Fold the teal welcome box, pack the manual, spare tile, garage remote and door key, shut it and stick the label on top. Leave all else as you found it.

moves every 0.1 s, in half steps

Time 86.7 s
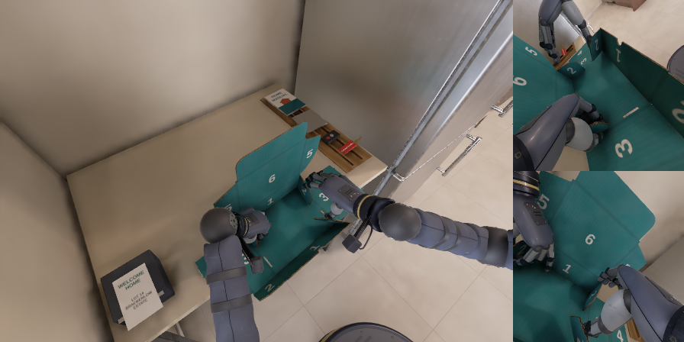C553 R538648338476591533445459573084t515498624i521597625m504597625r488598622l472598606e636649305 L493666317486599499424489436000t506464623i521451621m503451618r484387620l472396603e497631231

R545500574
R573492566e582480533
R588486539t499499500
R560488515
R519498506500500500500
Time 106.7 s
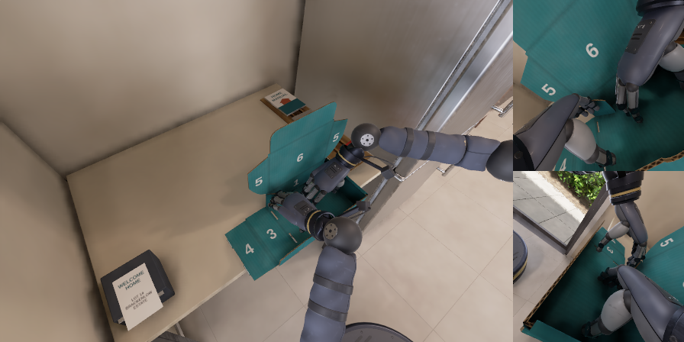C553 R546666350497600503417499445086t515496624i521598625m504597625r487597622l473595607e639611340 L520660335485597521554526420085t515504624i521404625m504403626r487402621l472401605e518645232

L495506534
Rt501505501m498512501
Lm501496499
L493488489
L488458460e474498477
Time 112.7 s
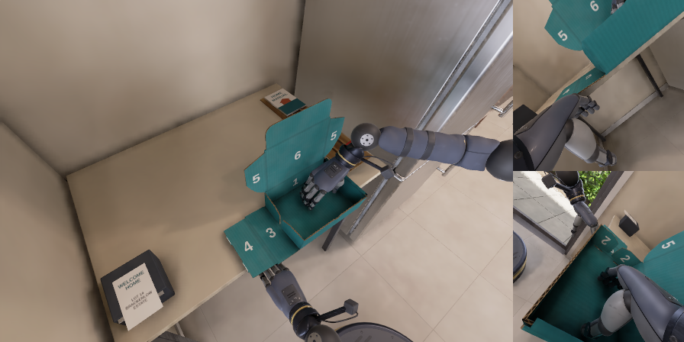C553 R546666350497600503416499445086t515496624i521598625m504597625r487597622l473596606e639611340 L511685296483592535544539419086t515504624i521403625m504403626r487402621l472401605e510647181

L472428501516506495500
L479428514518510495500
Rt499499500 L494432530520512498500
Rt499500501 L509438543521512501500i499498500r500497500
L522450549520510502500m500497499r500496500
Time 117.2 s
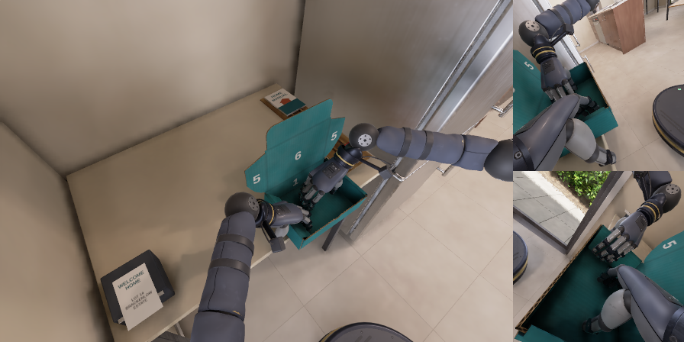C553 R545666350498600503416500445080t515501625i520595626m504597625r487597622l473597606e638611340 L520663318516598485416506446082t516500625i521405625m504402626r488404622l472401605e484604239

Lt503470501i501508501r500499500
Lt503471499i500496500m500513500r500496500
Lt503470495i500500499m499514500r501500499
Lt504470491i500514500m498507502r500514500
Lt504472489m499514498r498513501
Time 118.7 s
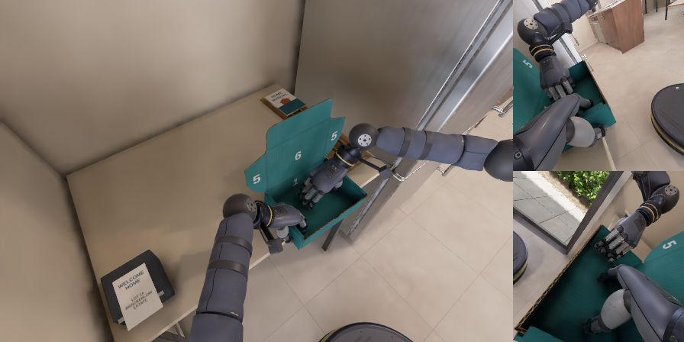C553 R545666350498600503416500445080t515501625i521594626m504597625r487597622l473597606e638611340 L519664317516598485416505447012t520455622i521427625m505429624r483429621l470402606e484604239

Li500505499r500507498
Li500507498r500508498
Li500508498r501509497
Lm500507497r501509497
L508500513503498499500i500504499m500507497
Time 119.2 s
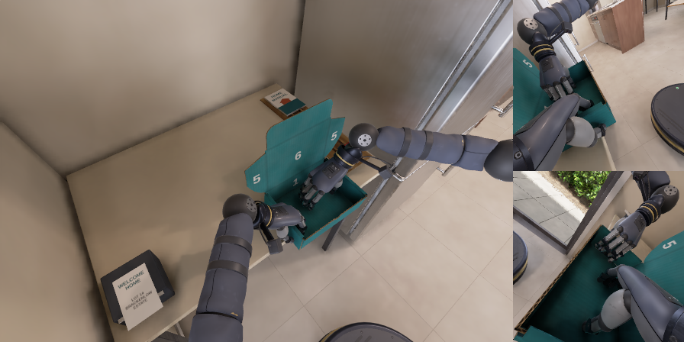C553 R545666350498600503416500445080t515501625i521594626m504597625r487597622l473597606e638611340 L519664317516598485416505446006t520454621i521433624m505433622r484434619l470402606e484604239

L509500511510498495500r500506498
L507500511516498489500e492510479
L507502511519498487500
L507502511518498489500
hold
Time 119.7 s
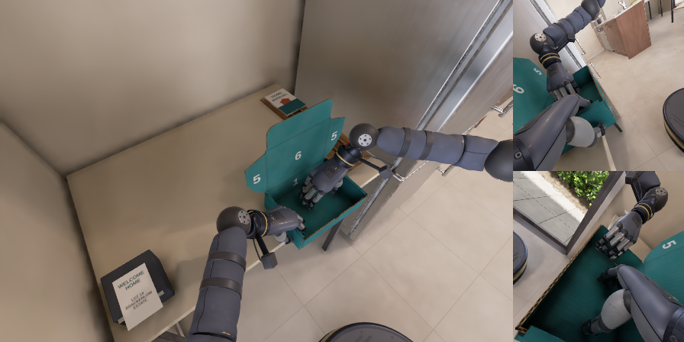C553 R545666350498600503416500445082t514499625i521594626m504597625r487597622l473597606e638611340 L518664317522597496417517447004t520453621i521433624m505434622r483435619l469403606e482607233

hold
hold
L508500513509498492500
L509500511517496487500
L507500511521496486500
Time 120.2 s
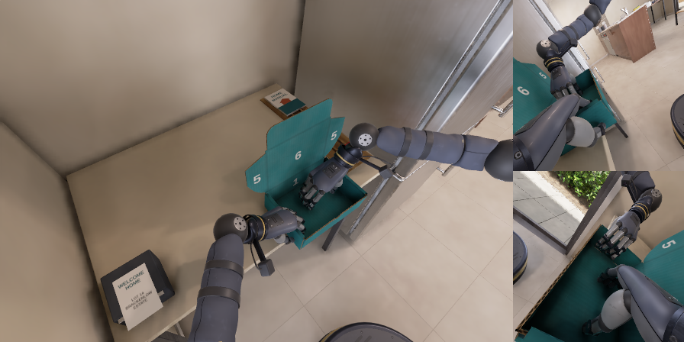C553 R545666350498600503416500445082t514499625i521594626m504597625r487597622l473597606e638611340 L519664317528596505419526448004t520453621i521433624m505434622r483435619l469402606e481610230

L505500510519496487500m500506497r501507497
L507500511513498492500m500508496r501508497
Lm500508496r501509496
Lm500508496r501509496
L507500511504498495500
hold
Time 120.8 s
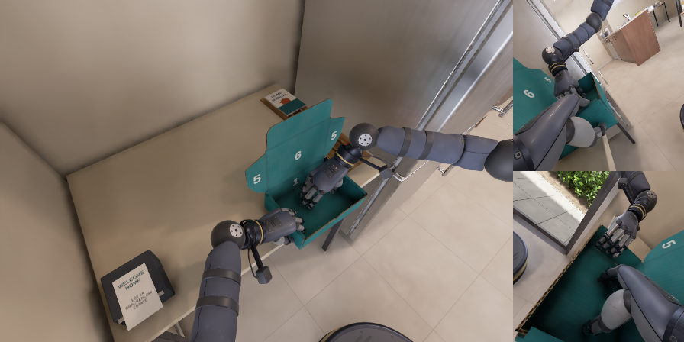C553 R545666350498600503416500445082t514499625i521594626m504597625r487597622l473597606e638611340 L519664317531594510420532450005t520453621i521432624m505435622r483436619l469402606e481612227

hold
L504506512490502491500
L503512516478506484500
L503520518471508480500
L503526518469508479500i500502500
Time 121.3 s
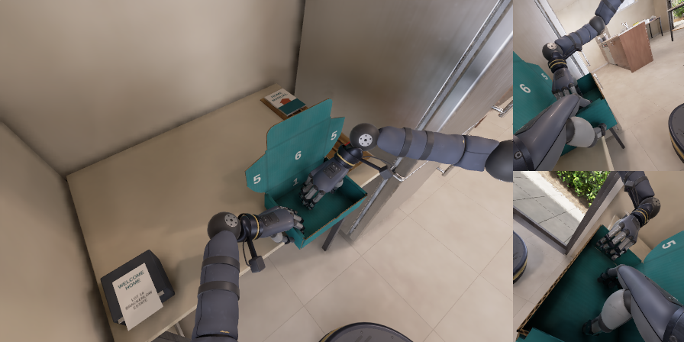C553 R545666350498600503416500445082t513499625i520594626m503597625r487597622l473597606e638611340 L519664318538592496419531450005t520454621i521433624m505436621r484438617l469401605e485612235

L503532516464508480500
L502538513464506482500i500504499m500507497r501507497l502501501
L503538511471500486500i500505498m500507496r501507497
L502538507480494489500m500508496r501507497
hold
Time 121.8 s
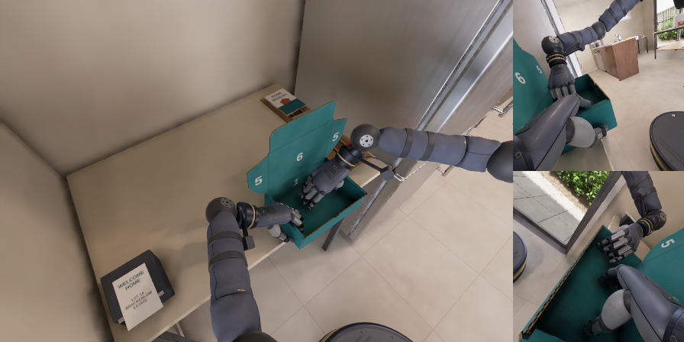C553 R545666349497600504416500446082t512499625i519595626m503597625r487597622l473597606e638611340 L519664318543588480417529453004t522456622i521436623m505439620r484443615l468400605e494610249

hold
Lt499480490i500502499m500505497r501504498l502501500
L503540505t499493497i500501500m500502499r501501499l501500500
Ri502502500 Lt500501500i500499500m500499500r501499500l499499500
L501540504t499501500i500497500m500498500r500498500l499497499
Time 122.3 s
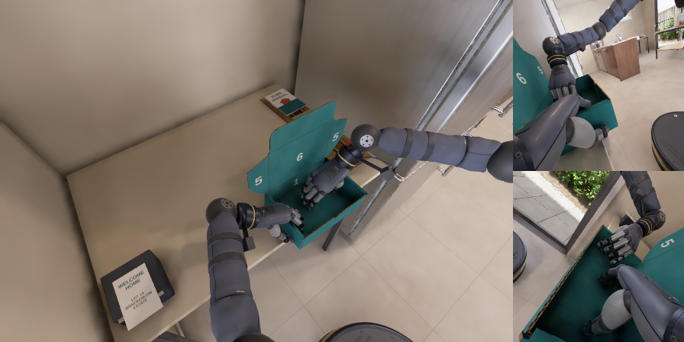C553 R545666349497600503416500446083t513498625i519595626m503598625r487597622l473597606e638611340 L519664319544588481418531452007t523460623i521436623m505439619r485442615l467400605e494611248

Lt499500500i500498500
Li500501500m500499500
Lt498498499i500504500m500502500r499500500l501499499
Rt502500500 L500536500i500505500m500505500
L500520500482496496500t497497499m500504500l502499499
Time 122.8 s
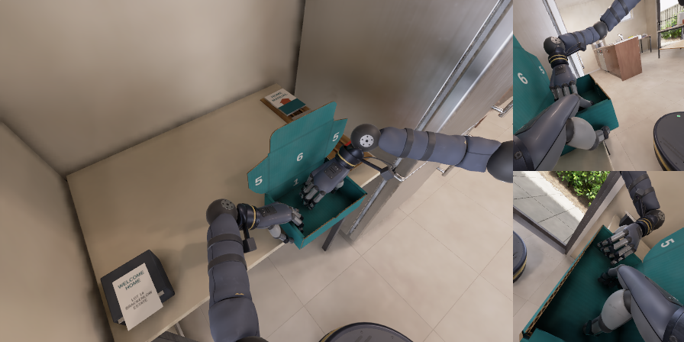C553 R545666350497600503416500446083t513498625i519595626m503598625r487597622l473597606e638611340 L520665319543588483418530451007t523462623i522439623m505441620r485442615l467400605e493611247

L503504499486494504500t497496499l502498499e480490483
L505492497491494508500t497495499
Rt501500500 L506484496500494513500l502497498
L507488498510494520500t499494498i500502499m500502499l502500500
Rt501499500 L507496498517494525500t501493498l501502501
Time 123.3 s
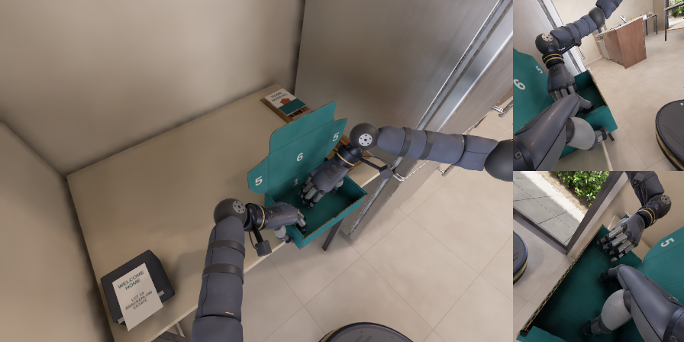C553 R545666350498600503416500445083t514498625i520595626m504598625r487597622l473597606e638611340 L520662318532594487417520448007t519462623i522439623m505441620r484442615l467399604e485608239

L504502499520494528500l501503502
L505508497522494530500t503492497m500503498r500501500l501504502
L505510497522494530500t503492497
L505510497520494528500t503492497l502505502e480478472
L504510499511498516500t503492497m500504498r500502499l502505502
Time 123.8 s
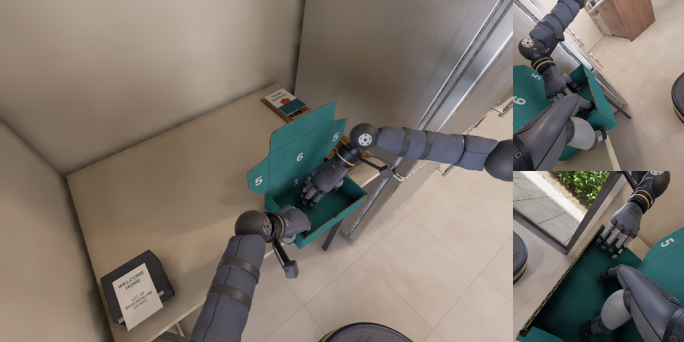C553 R545666350498600502416499445083t514498625i520595626m504597625r487597622l473597606e638611340 L521663317503600509416508446006t520461623i522440622m505441620r484441616l467405607e478603229

L502508501504500506500t504491497i499501500l502506502
Lr500503499l501504501
Ll501505501
Lt498503502i500506500m500497500r500498500l504504501
Lt497505502i501506500m500494499r500497499l502512502
Li501507500m500494500r501497501l498513502
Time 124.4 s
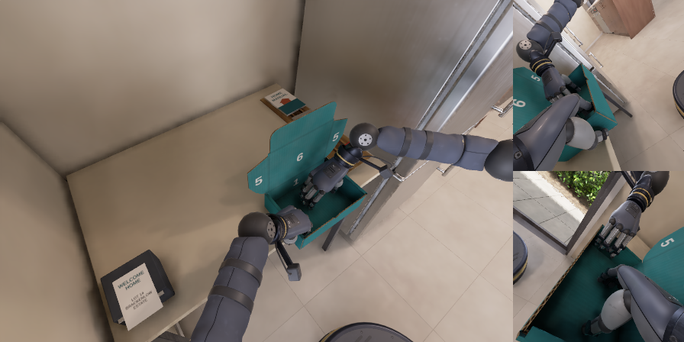C553 R545666350498600503416499445083t514498625i520595626m504597625r487597622l473597606e638611340 L521663317503599510416508446009t518464625i521442623m504438619r484440616l468416610e477602228

L497508503t498502501i501506500m500499501r501499501l498513501
Li500506500m500503502r500501501l500513500
Li499506500m500504501r500502500l503512499
Li497506499l504511499
Li497504499l504508499
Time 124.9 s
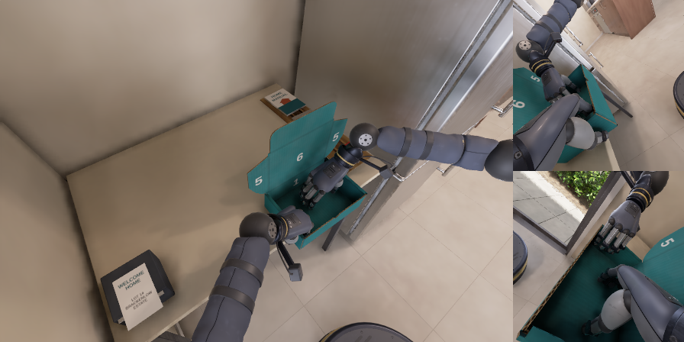C553 R545666350498600503416499445083t514498625i520595626m504597625r487597622l473597606e638611340 L522663317503599510416508446010t517467626i521445625m504439621r484440617l469437610e477602228

Li498503499l502505499
Li499501499
Li501500499
Li503499499
hold
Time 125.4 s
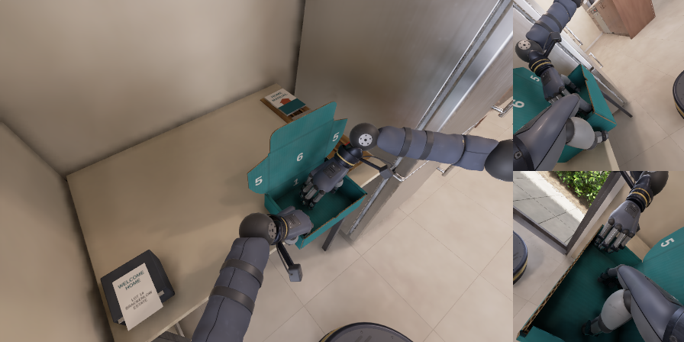C553 R545666350498600503416499445083t514498625i520595626m504597625r487597622l473597606e638611340 L522663317503599510416508446011t516467626i520443625m504439621r484440617l471442609e477602228

R506536502 Li503501500
R502504507502502492500 L490504505i501502500l501500500
R496468513502506492500 L483504507i499504500l501501500
R479444514t500501500 L472504508500498500500i497506499l502502500
R464436507501500498500t500499500i500501500e463464511 L468502507500498500500i497506499l501501500
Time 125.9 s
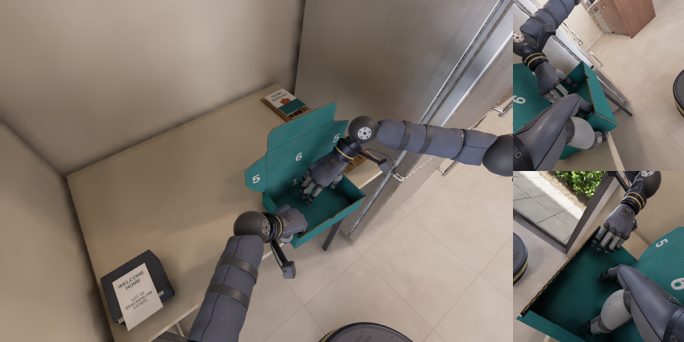C553 R544660352501600503415502447084t515498625i521597626m504597625r487597622l473597606e636608341 L518664319503600510417507445011t516467626i522444625m504439621r484440617l472442609e477602228

R458442505 L463502505
R458444507500498500500 L461504508500498500500i498501500l501501499
R459448510500498500500 L461504510i499498500
R461452508 L463504509500498500500i500494501l501501499
R476470503 L477504505i503494501
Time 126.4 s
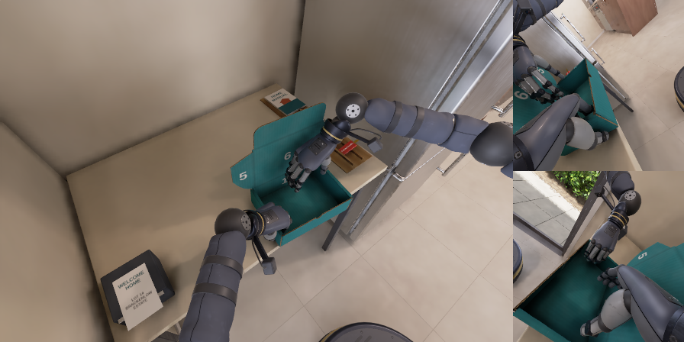C553 R534646354501600503416502446086t515496625i521598626m504597625r487597622l473597606e625600342 L509664321502600509417507445011t516468626i519445625m504439621r484440617l473442609e478603228

R492490499 L491502501
hold
hold
Li499503499l499500501
Ll498500501
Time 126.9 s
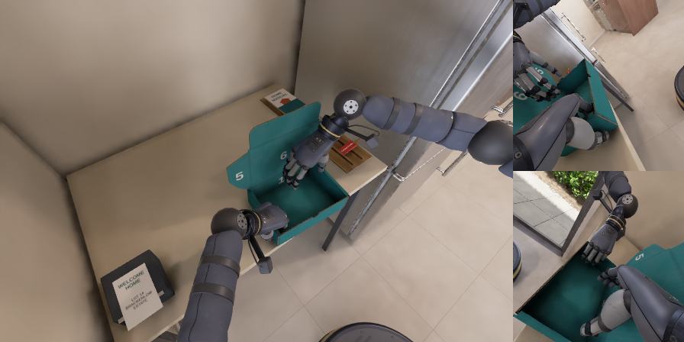C553 R532644354501600503416502446086t515496625i521598626m504597625r487597622l473597606e623599342 L507664321502600509417507444014t516468626i522440626m504439621r484440617l474442609e478603229

L503500499l498501501
R502502501 L505498497
L505498497
R500502500 Ll501502499
hold
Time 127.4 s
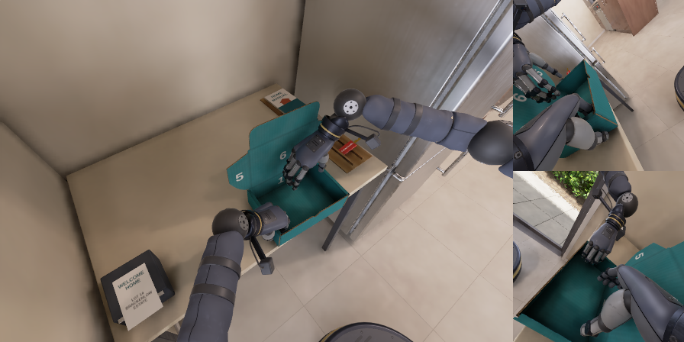C553 R532644354501600503416502446086t515496625i521598626m504597625r487597622l473597606e624599342 L508664321502600509417507444012t516468626i521443625m504439621r484440617l472442610e478603228

hold
hold
B502500500
B508500500
B517500500
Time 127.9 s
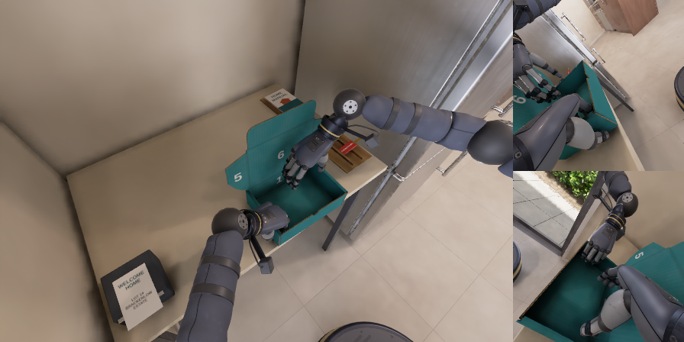C553 R531644355501600503416502446086t515496625i521598626m504597625r487597622l473597606e623599343 L507664321502600510417507444012t517468626i521443625m504439621r484440617l472443609e477603229

B527500499
B536500499
B545500499
B552500499
B557500499
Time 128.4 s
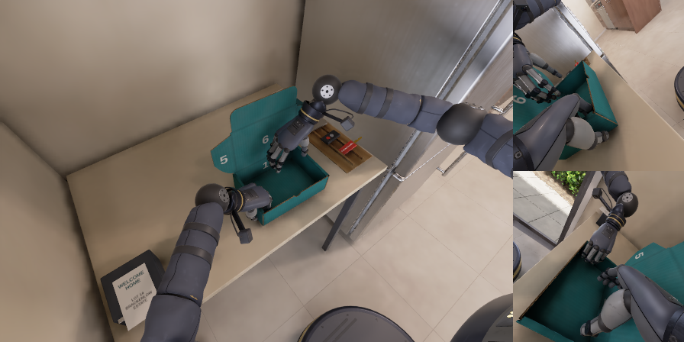C553 R521644370501600503416502446086t515496625i521598626m504597625r487597622l473597606e611599360 L497664336502600510417507444012t517468626i521443625m504439621r484440617l472443609e465603246

B561500499
B565500498
B567500498
B567500498
B566500499
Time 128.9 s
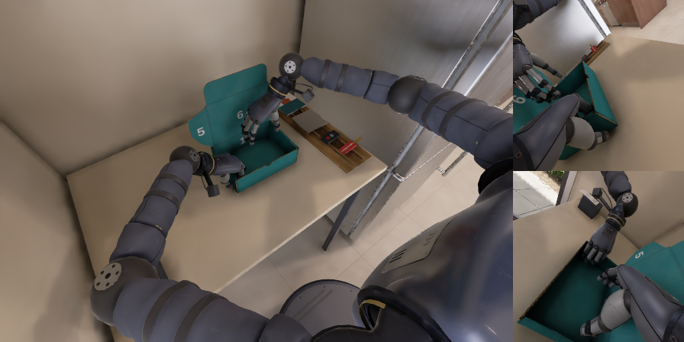C553 R500644401501600503416502447086t515496625i521598626m504597625r487597622l473597606e591599388 L475664367503600509417507445012t517468626i521443625m504439621r484440617l473443609e445603275

B563500499
Ll500498500 B559500499
Ll500497500 B554500498
Ll500498500 B548500499
Ll500501500 B540500499
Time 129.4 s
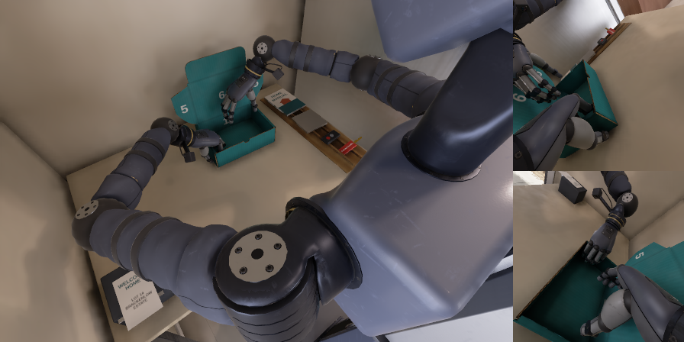C553 R482644426501600503415502447086t515496625i521598626m504597625r487597622l473597606e574599413 L458664393503600509417507445011t517467626i521443625m504439621r484440617l473440609e427603301

B531500499
Ll500503500 B521500499
Ll500503500 B512500500
Ll500501500
hold
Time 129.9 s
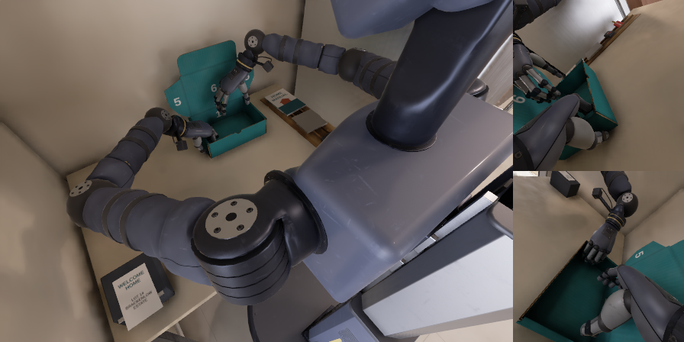C553 R476644435501600503415502447086t515496625i521598626m504597625r487597622l473597606e568599421 L452664402503600509417507445012t517467626i521443625m504439621r484440617l472443610e421603309

Ll500499499
Ll500498499
hold
hold
Ll500501501
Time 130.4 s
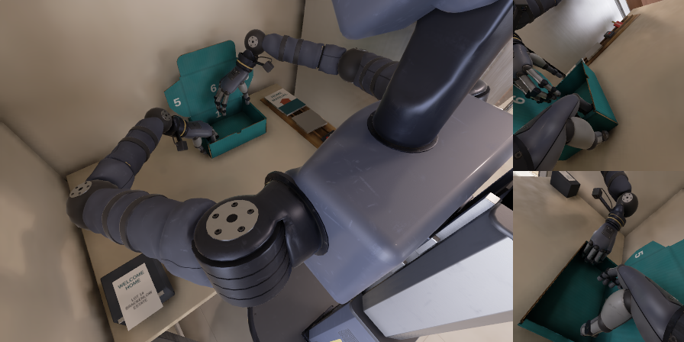C553 R476644435501600503415502447086t515496625i521598626m504597625r487597622l473597606e568599421 L452664401503600509417507445011t517467626i521443625m504439621r484440617l473441608e421603309

hold
hold
hold
Rt500497499i500504498m500502500r500501500
Rt499486496i500515494m500510497r500506498l499503498
Rt500476490i500524488m500517494r500515494l499509495
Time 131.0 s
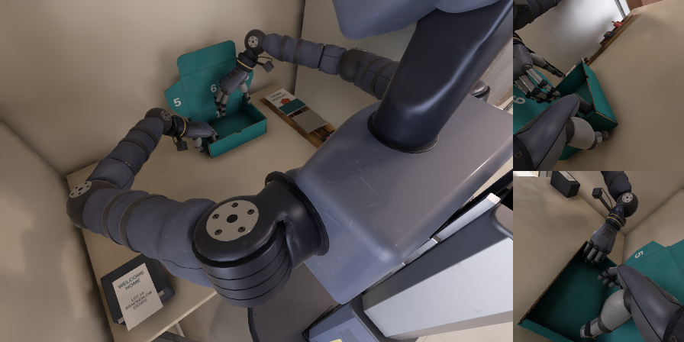C553 R477644435501600503415502447089t515495624i521600624m504598625r487598622l473597606e568599421 L452664401503600509417507445011t517467626i521443625m504439621r484440617l473442610e421603309

Rt501474485i500524486m500524488r500526488l498517489
Rt499482487m500523487r500525486l497524481
Rt499490491i500509493l498518485
Rt500495494m500507494r500508494l499510490
Rt501498497l500504495
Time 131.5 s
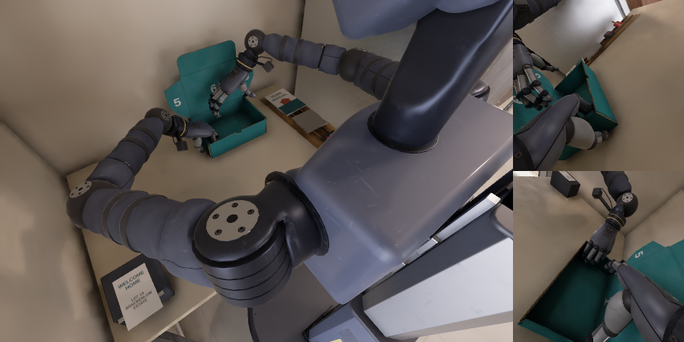C553 R477644435501600503415502447096t514465608i521628608m504629610r487629606l470620589e568599421 L452664401503600509417507445011t517467626i521443625m504439621r484440617l473442610e421603309

Rm500501499l499504495
Rl499504496e496516494
Re491532489
Rl499502497e489540484
Re485542480
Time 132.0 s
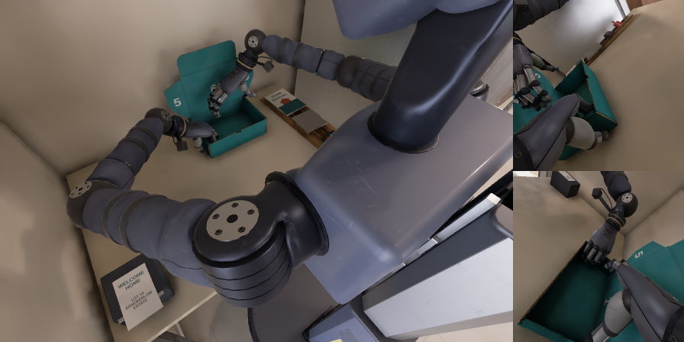C553 R477644435501600503415502447096t515464606i521630607m504631608r487631604l470624585e567605419 L452664401503600509417507445011t517467626i521443625m504439621r484440617l473442610e421603309

Re483540480
Re482536479
Re478536476
Re476534475
hold
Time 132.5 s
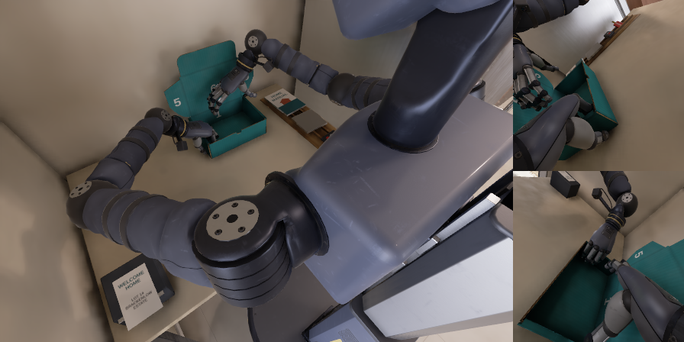C553 R477644435501600503415502447096t515464606i521630607m504631608r487631604l469625583e561615413 L452664401503600509417507445011t517467626i521443625m504439621r484440617l473442610e421603309

hold
Re497502497
hold
hold
R542500518500498500500t500502503i500497503m500497503r500497503l501499502
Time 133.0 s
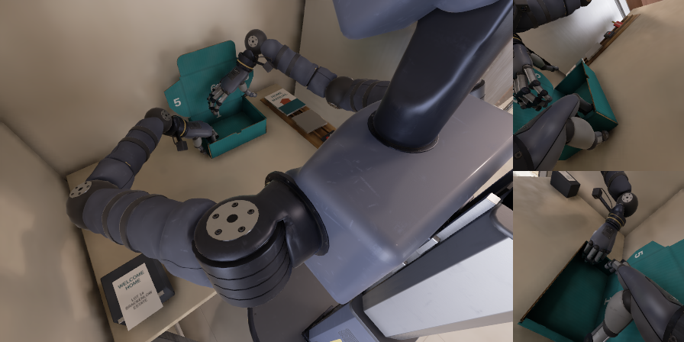C553 R477644435501600503415502447096t515464606i521630607m504631608r487631604l469625583e561616412 L452664401503600509417507445011t517467626i521443625m504439621r484440617l473442610e421603309

R585500536497496501500t500509508i500488509m500489509r500488509l503492509
R607500546497496501500t500508508i500498501m500499500r500493505l502495506
R605500545497496501500t500510506i500495503m500497501r500495504l501495505
R598502549497496501500t500501500i500496503m500495504r500496503l501497503
R592506553497496501500t500499499i500496503m500496504l501497503
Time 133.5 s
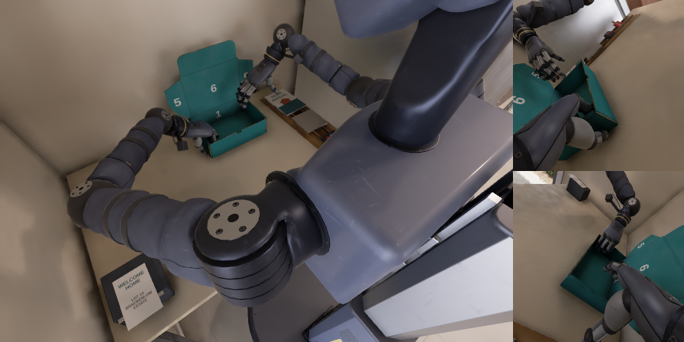C553 R499644444500600502417500444096t515474615i521623613m504625612r487622612l471618591e579618415 L452664401503600509417507445011t517467626i521443625m504439621r484440617l473442610e421603309

R590508561497496501500t500499500i500497503m500496504
R588510567497494501500t500501501i500498502m500497502l500499501
R576522571t500503502
R559538570498496499500t500506503i500496502m500497501
R534564555t500516506i500491504m500494502
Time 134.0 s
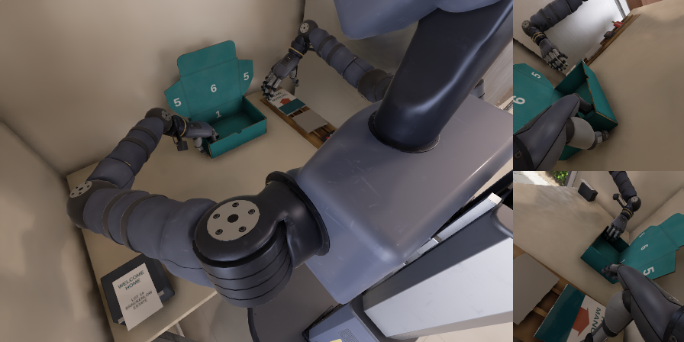C553 R523650463498600499420498441096t515476616i521617617m504618618r487619614l472616594e585613418 L452664401503600509417507445011t517467626i521442625m504439621r484440617l473442610e421603309

R515580537500498500500t500499500i500501500m500501500
R506558519t500495498i500504498m500502499
Rm500503499
hold
R501500498
